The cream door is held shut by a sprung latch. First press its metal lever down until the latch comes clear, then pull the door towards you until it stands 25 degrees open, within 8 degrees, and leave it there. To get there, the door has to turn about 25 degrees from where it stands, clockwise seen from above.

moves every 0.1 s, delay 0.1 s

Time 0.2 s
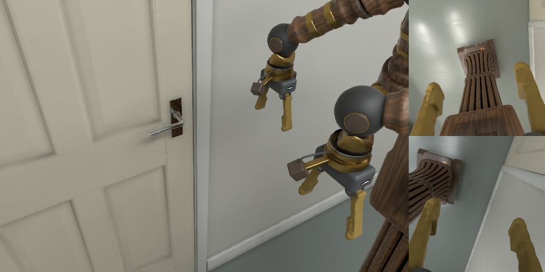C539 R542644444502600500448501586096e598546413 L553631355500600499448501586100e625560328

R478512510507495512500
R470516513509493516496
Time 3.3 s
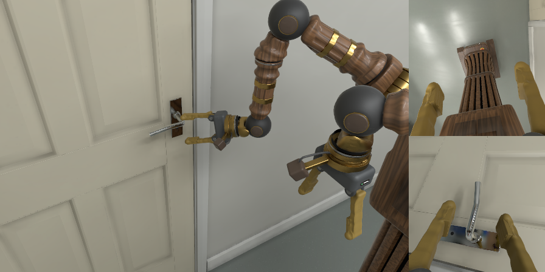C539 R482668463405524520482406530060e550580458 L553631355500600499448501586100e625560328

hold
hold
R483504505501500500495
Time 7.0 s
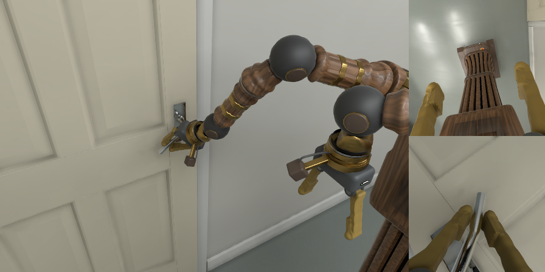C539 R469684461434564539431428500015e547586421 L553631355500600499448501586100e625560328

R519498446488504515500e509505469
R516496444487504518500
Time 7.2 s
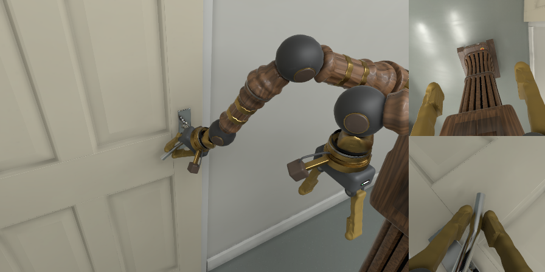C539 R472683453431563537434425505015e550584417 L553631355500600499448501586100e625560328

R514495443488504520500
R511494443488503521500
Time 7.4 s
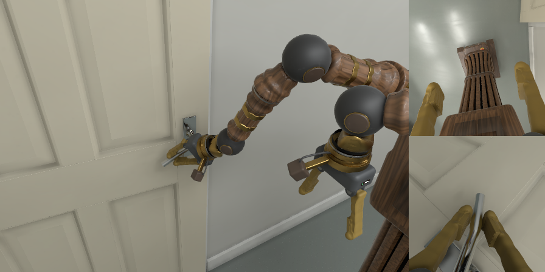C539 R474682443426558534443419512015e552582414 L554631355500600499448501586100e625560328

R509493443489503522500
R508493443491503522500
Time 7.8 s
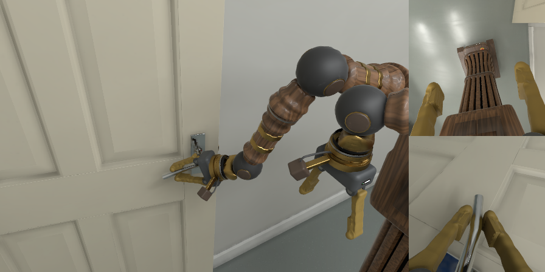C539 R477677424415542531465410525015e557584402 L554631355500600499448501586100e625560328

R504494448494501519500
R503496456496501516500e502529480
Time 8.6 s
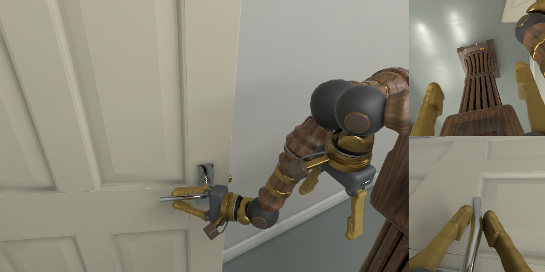C539 R479673399407516532495406533015e562593390 L554631355500600499448501586100e625560328

hold
R501499501500500500500
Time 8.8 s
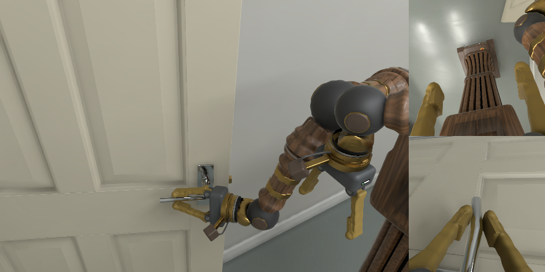C539 R479673398406516532495406533015e562593389 L554631355500600499448501586100e625560328

hold
hold
hold
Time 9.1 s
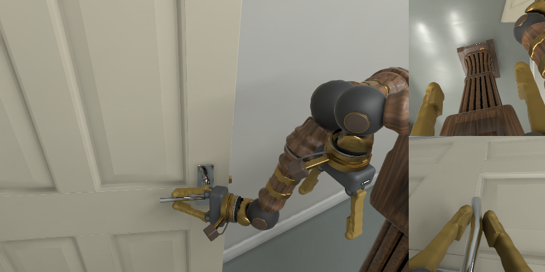C539 R479673398406516532495406533015e562593389 L553631355500600499448501586100e625560328

R501499501500500500525
hold
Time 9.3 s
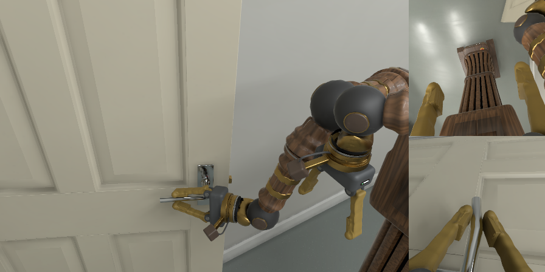C539 R479673398406516532495406533015e562593389 L553631355500600499448501586100e625560328

hold
hold
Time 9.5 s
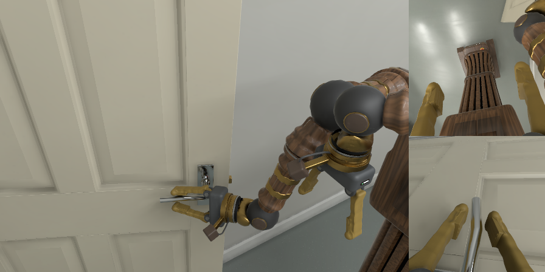C539 R479673398406516532495406533036e562593389 L553631355500600499448501586100e625560328

R503499501500500500520
R505500497500497500500e493509504
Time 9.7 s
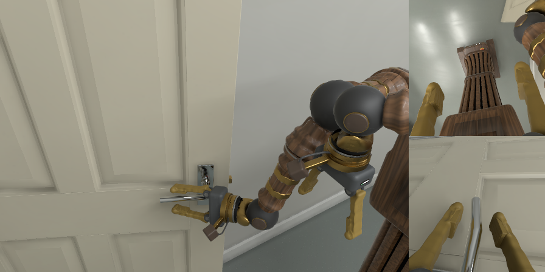C539 R479673398406516532495406533040e562593389 L553631355500600499448501586100e625560328

R509500491500493501520e491507507
R514499483499488501500e493506505
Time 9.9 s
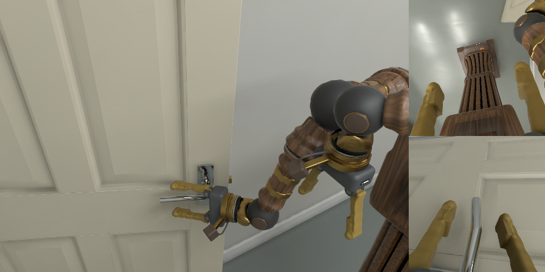C539 R480673398406516531495406533060e562593390 L553631355500600499448501586100e625560328

R518498476499483501511e499502500
R518497470500481500500e499502500
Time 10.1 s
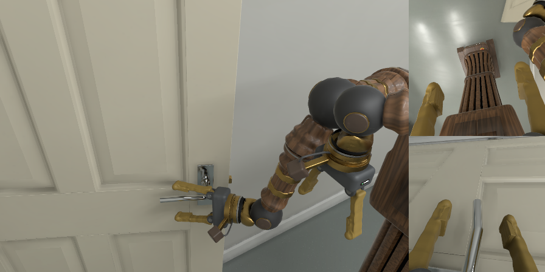C539 R481673396405515526494406533070e562592391 L553631355500600499448501586100e625560328

R517498466500479500510e495504504
R514498463500480500500e495503504
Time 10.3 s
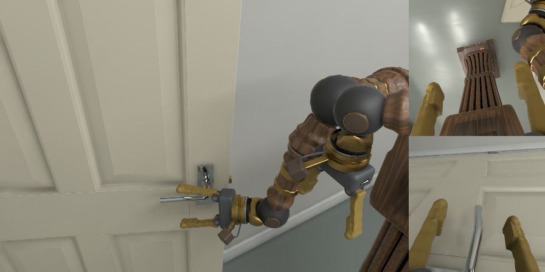C539 R484673391402515515490406532080e563591390 L553631355500600499448501586100e625560328

R511498462500480500511e496506501
R508499465500482500500
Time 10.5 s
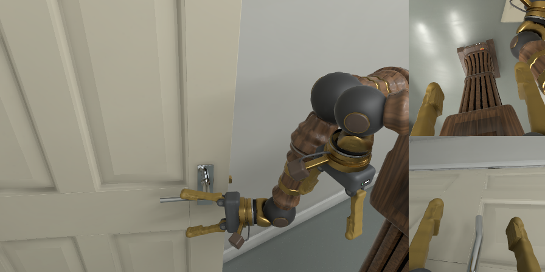C539 R487673385401515504486406531090e562590391 L553631355500600499448501586100e625560328

R506499471500485500500
R504500482500490500500
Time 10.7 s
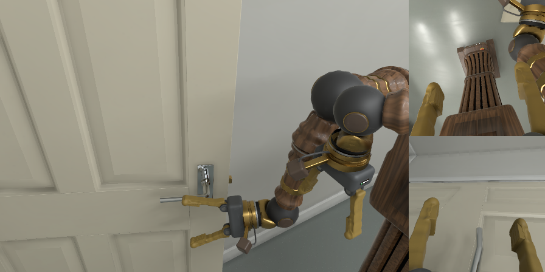C539 R488672378401516493483406529100e563589391 L553631355500600499448501586100e625560328

hold
hold
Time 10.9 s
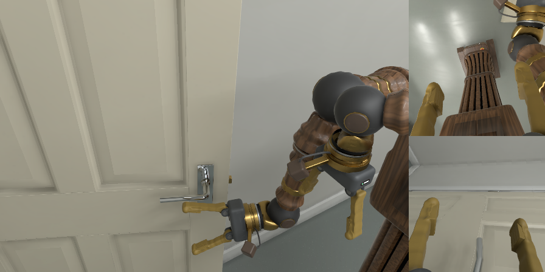C539 R489672374402516486481406527100e563589390 L553631355500600499448501586100e625560328

hold
hold
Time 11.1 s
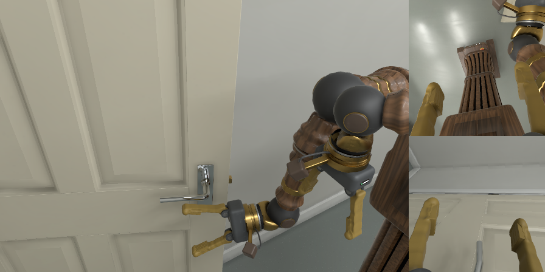C539 R489672374402516484481406527100e563589390 L553631355500600499448501586100e625560328

R501499501
hold
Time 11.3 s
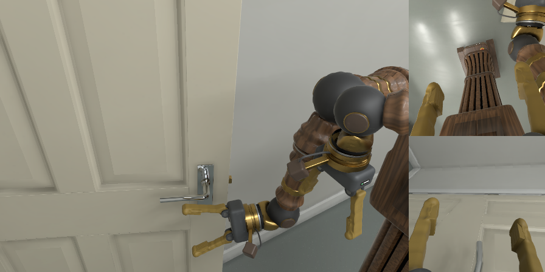C539 R489672374403516484481406527100e563589390 L553631355500600499448501586100e625560328

hold
hold
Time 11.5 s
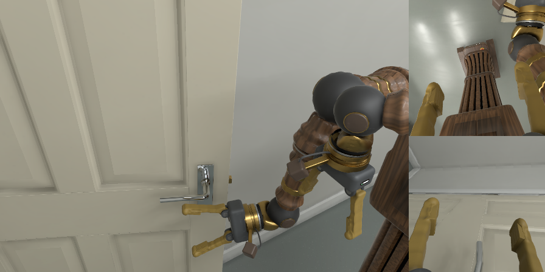C539 R489672374403516484480406527100e563589390 L553631355500600499448501586100e625560328

hold
hold
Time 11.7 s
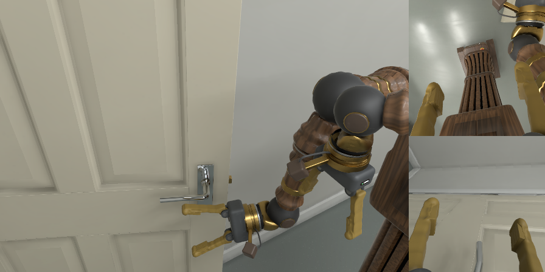C539 R489672374403516484480406527100e563589390 L553631355500600499448501586100e625560328

hold
hold
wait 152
done
